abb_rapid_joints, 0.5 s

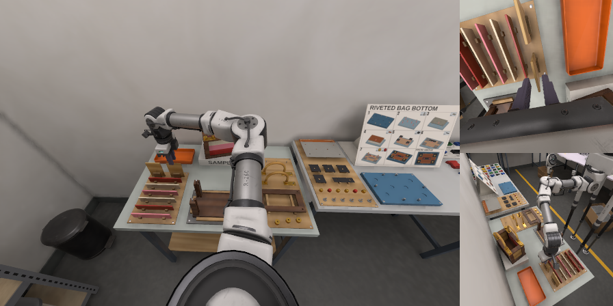R joints 11 98 -100 83 -80 81 -20, 750 289 125, 0 1 -100, 100 1 0, 22. Torso joints 676. Base. Camera 252 3 665, 72 3 -70, 4 -100 0
MoveAbsJ [11.5,98.4,-99.9,83.3,-80.3,80.9,-19.9], vmax, fine, tool0;
g_MoveTo 22.3;
Set_torso [676.2];
Set_base [0.0,0.0,0.0];

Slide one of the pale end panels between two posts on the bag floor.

MoveAbsJ [11.2,95.7,-102.3,83.2,-82.7,78.2,-19.6], vmax, fine, tool0;
Set_base [-0.1,0.0,0.0];
